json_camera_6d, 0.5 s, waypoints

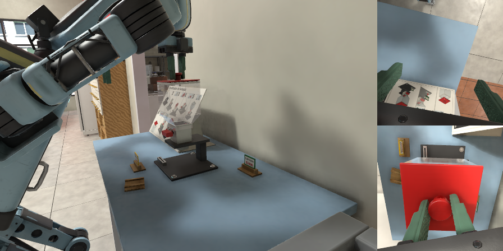R -38 -168 731, 4 97 23, 74 -19 64, 30. L -384 -210 1022, 4 97 24, -45 -19 87, 110. Base. Camera 338, -4 -97 -24
{"right": {"position": [-0.038, -0.168, 0.731], "rotation": [-0.668, -0.142, 0.731, 0.743, -0.186, 0.643], "gripper": 0.030}, "left": {"position": [-0.384, -0.210, 1.022], "rotation": [-0.892, 0.145, -0.429, -0.451, -0.194, 0.871], "gripper": 0.110}, "base": [0.000, 0.000, 0.000]}

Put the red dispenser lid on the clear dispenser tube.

{"right": {"position": [-0.038, -0.167, 0.731], "rotation": [-0.667, -0.143, 0.731, 0.743, -0.186, 0.642], "gripper": 0.046}, "left": {"position": [-0.384, -0.210, 1.022], "rotation": [-0.892, 0.145, -0.429, -0.451, -0.194, 0.871], "gripper": 0.110}, "base": [0.000, 0.000, 0.000]}
